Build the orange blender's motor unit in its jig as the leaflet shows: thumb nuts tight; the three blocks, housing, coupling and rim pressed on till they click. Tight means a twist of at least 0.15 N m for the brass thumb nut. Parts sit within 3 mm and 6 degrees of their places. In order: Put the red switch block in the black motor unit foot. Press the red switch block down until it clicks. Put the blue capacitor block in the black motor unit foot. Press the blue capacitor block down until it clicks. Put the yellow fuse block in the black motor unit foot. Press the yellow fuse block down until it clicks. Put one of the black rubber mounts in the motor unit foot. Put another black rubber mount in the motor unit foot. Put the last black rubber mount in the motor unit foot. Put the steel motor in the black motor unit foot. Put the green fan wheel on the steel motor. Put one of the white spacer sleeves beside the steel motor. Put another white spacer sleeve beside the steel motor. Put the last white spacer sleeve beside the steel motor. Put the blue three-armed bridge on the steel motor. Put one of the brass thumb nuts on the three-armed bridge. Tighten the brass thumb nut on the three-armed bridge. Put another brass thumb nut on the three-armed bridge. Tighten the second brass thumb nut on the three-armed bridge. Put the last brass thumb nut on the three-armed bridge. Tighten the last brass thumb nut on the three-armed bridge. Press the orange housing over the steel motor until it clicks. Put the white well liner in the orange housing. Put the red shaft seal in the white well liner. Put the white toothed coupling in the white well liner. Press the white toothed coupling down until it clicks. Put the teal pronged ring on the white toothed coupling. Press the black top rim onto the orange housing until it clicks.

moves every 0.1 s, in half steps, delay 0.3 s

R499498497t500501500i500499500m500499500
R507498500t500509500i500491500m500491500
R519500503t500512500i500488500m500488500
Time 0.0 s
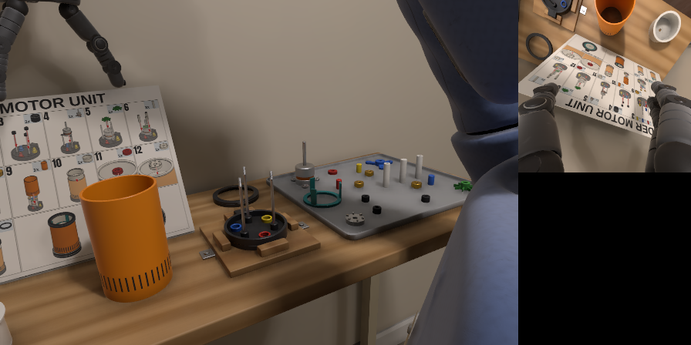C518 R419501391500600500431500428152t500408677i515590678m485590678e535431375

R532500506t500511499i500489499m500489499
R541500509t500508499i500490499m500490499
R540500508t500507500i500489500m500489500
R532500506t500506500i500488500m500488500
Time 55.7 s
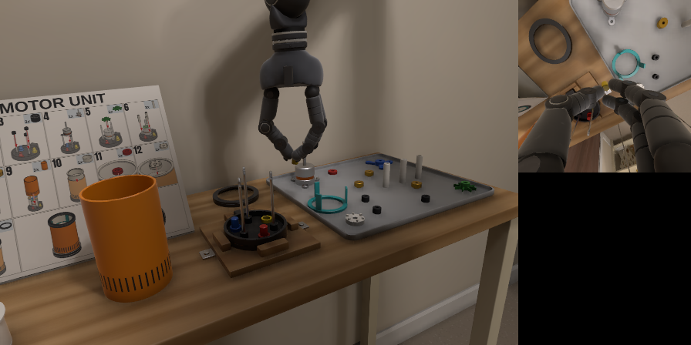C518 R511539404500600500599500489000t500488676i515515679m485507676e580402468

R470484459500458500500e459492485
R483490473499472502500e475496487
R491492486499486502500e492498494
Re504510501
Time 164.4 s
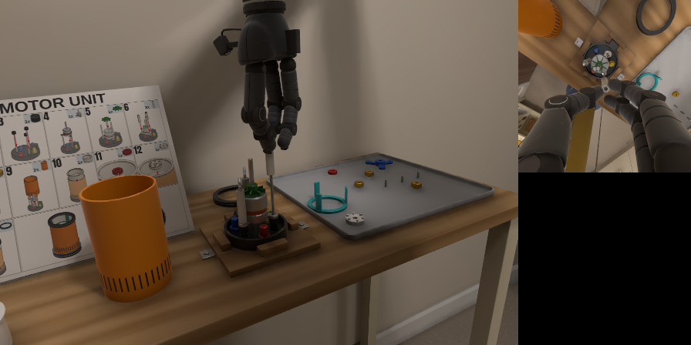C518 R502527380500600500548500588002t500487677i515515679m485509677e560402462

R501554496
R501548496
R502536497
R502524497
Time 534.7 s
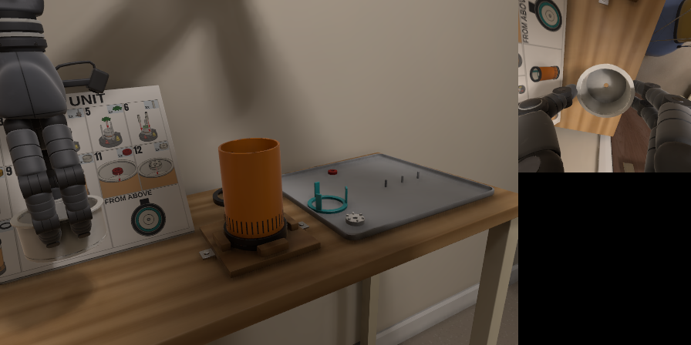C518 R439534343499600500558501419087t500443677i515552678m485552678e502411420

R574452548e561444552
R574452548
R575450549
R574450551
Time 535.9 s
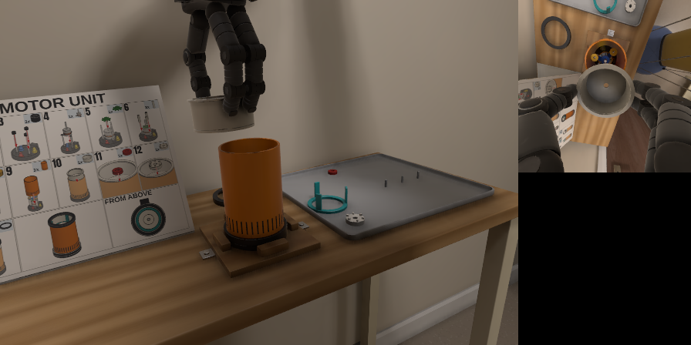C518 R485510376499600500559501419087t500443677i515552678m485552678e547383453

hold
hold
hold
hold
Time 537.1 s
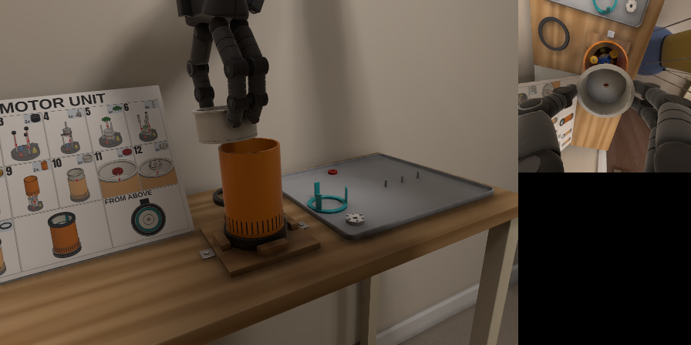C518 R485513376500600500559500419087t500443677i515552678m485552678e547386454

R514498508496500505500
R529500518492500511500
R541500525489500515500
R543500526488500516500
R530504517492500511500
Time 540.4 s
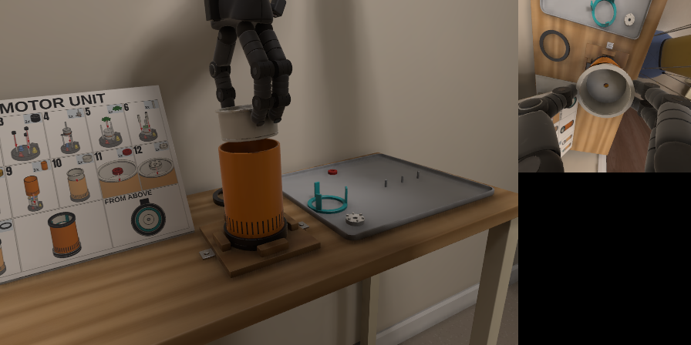C518 R493514382500600500558500419087t500443677i515552678m485552678e556389459

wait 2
R501498496498500506500
R501498498496500512500
R504500501497500518500
R504500501498500520500
R504504498495500516500
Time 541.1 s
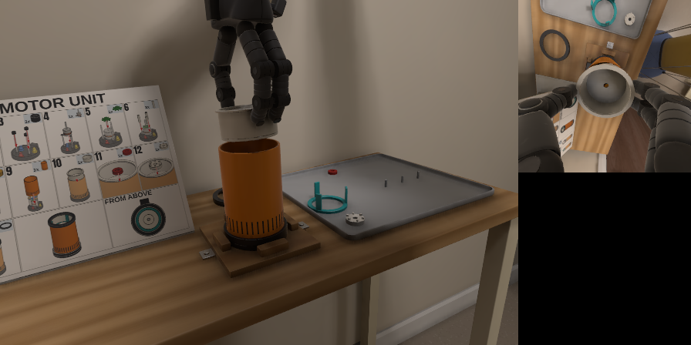C518 R493514382498600500558501419087t500443677i515552678m485552678e558389460

R502508497
R501510498499500504500
R501508498
R506504499
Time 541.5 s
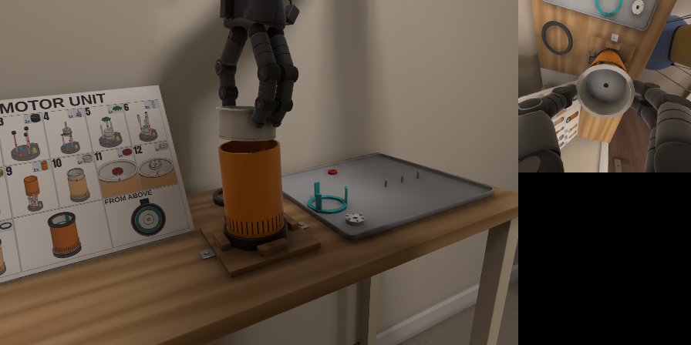C518 R494515382485599497558506419087t500443677i515552678m485552678e568394464

R507500500
R506502499
R501504498501500498500
R498506496504500495500
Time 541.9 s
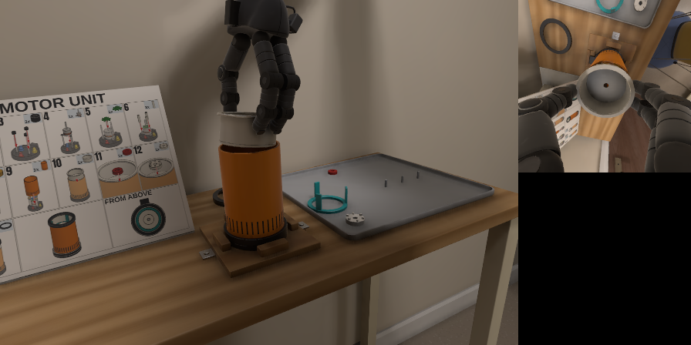C518 R494517383483599496558507419087t500443677i515552678m485552678e570396465

R495506494506500492500
R493506493508500489500
R493506493509500487500
R493504493509500487500
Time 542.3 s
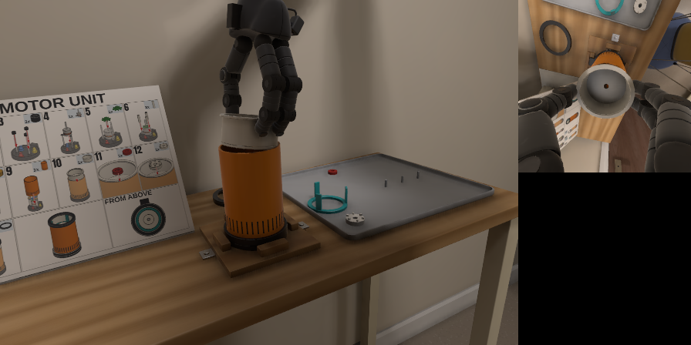C518 R495518383485599497558507419087t500443677i515552678m485552678e569396465

R493502493510502490500e451486479
Re472490487
hold
R502498497501500498500
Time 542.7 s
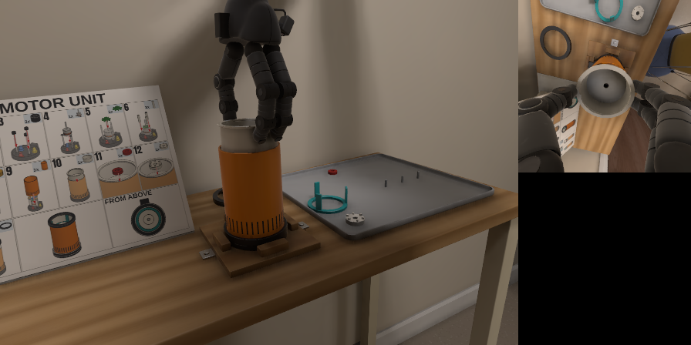C518 R493520382494600503559506419087t500443677i515552678m485552678e557395460

hold
hold
R498514496
R500532497
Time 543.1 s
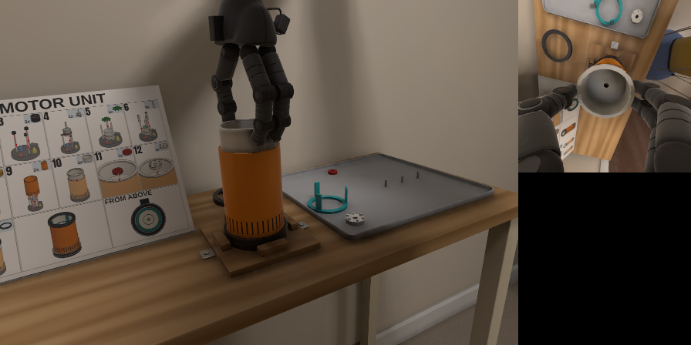C518 R493521382496600506558507419087t500443677i515552678m485552678e552393458

R500532497
R500524497
R500522497
hold
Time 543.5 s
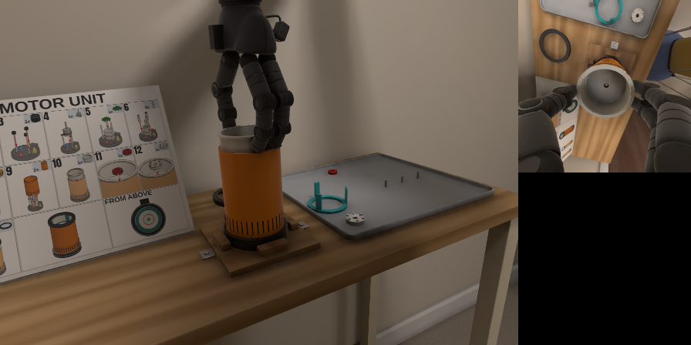C518 R493525382497600506558507419087t500443677i515552678m485552677e551396458

Rt500506500i500496501m500496502
hold
R500514500t500505500i500497501m500496501
R500506500
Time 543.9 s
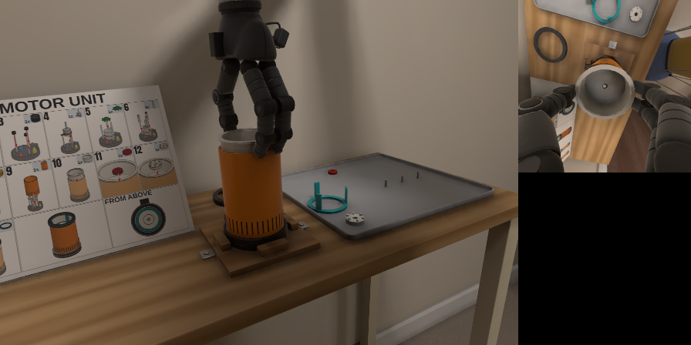C518 R493526381498600504558504419086t500443677i515552677m485552677e552398458

R498498499
R498498499
Ri500495501
Ri500493500m500492500
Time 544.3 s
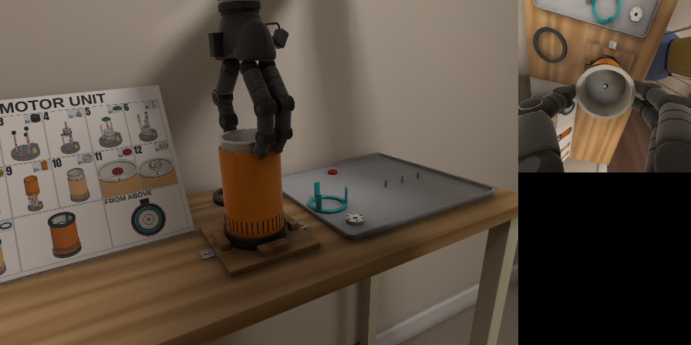C518 R493526382498600504558504419087t500444677i515553677m485554677e552398458

Rt500506499m500491500
Rt500505499i500494500m500493500
Rt500501500i500498500m500498500
Rt500499500i500501500m500501500
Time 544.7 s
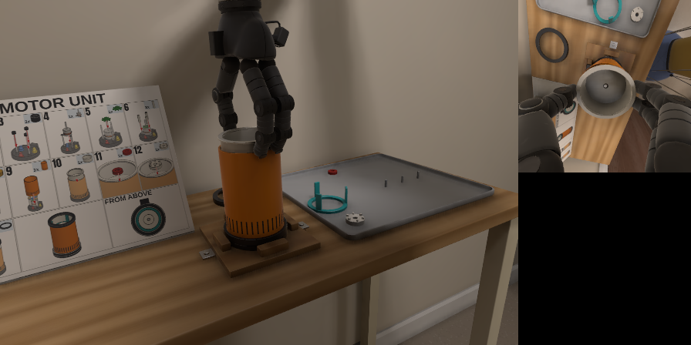C518 R493525382498600505558505419087t500444677i515553677m485554678e551397458

Rt500497500i500502500m500502500
Rt500496500i500504500m500503500
Rt500495500i500504500m500504500
Rt500489500i500511500m500510500
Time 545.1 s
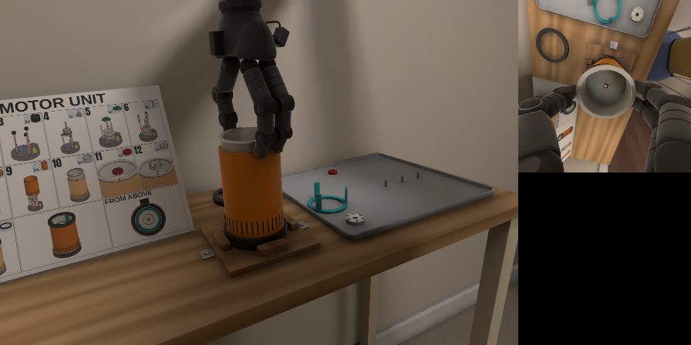C518 R493525382497600505558506419088t500444677i515554677m485555677e551397458

Rt500492500i500511501m500510500
Rt500495500i500508501m500506500
Ri500501500m500501500
Ri500498500
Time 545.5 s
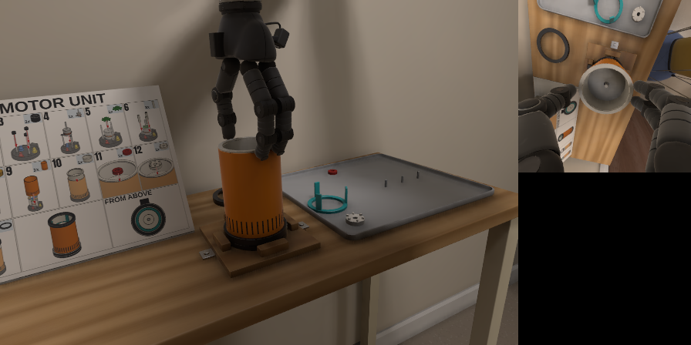C518 R493526382497600505558506419100t500438677i515560677m485561678e551397458

hold
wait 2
R500488497497498498500
R500480497492498497500
R500478497492500497500
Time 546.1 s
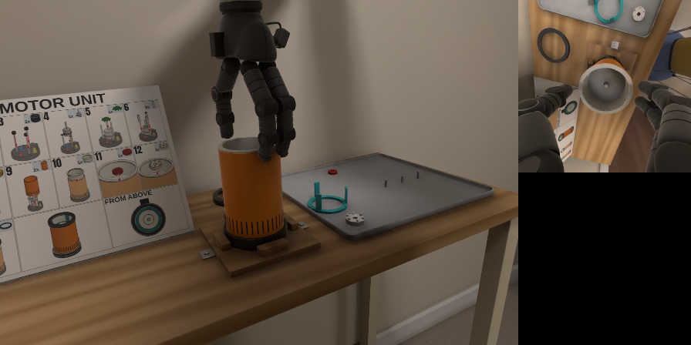C518 R493526382496600506558507419111t500433677i515566678m485566678e551397458

R501480498494502495500
hold
hold
R499498494
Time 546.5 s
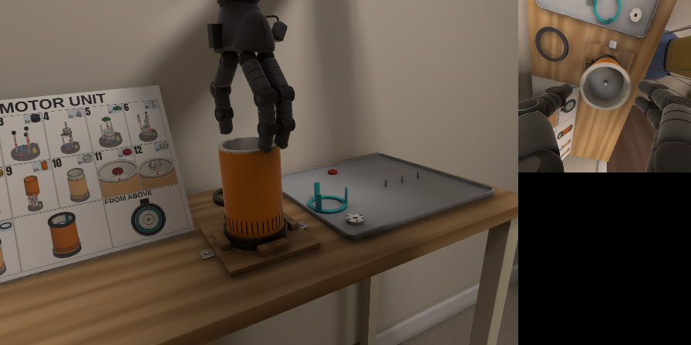C518 R493523382498600502559502419111t500433677i515566678m485566678e554396459

hold
hold
hold
hold
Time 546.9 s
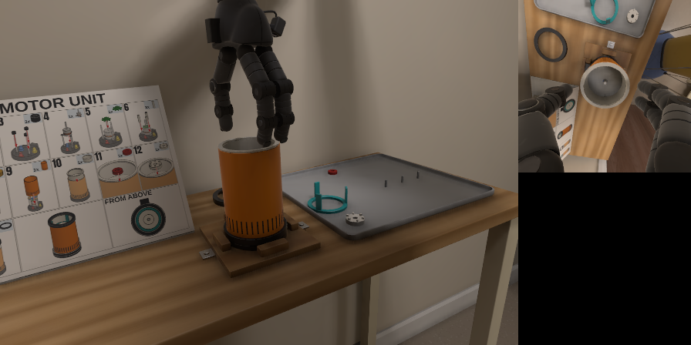C518 R493521382500600500558500419111t500433677i515566678m485566678e555395459

hold
R500496497
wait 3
Rt500499501i500501501m500501501
Rt500492502i500507502m500507502
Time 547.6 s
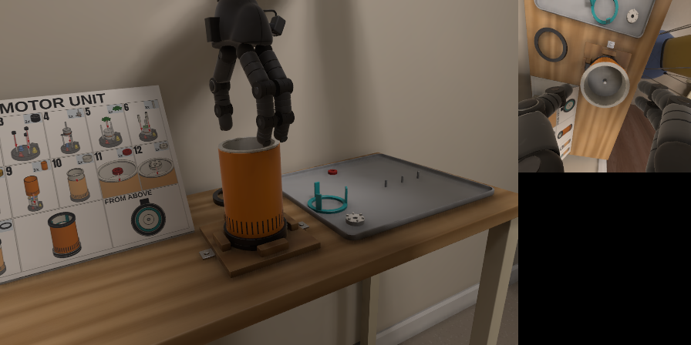C518 R493521382500600500558500419111t500433677i515566678m485566678e555395459

Rt500485502i500514502m500515502
Rt500481500i500516501m500514501
Rt500483498i500517498m500516498
Ri500511498m500511498
Rm500507499
hold
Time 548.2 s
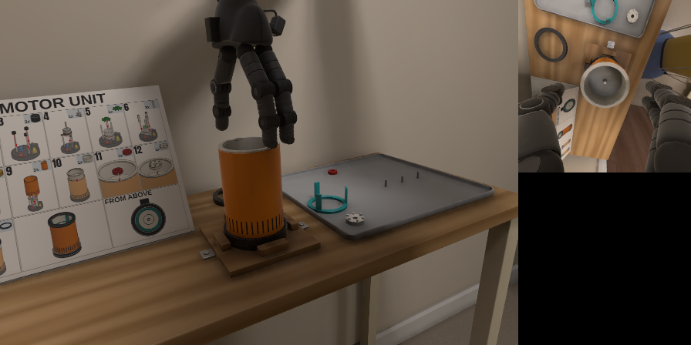C518 R493521382500600500558500419145t500415678i515582680m485582679e555395459

hold
R509504511500494500500t500509500i500491500m500490500
R522514528500490500500t500512500i500488500m500488500
R533524546500486500500t500511500i500488500m500489500
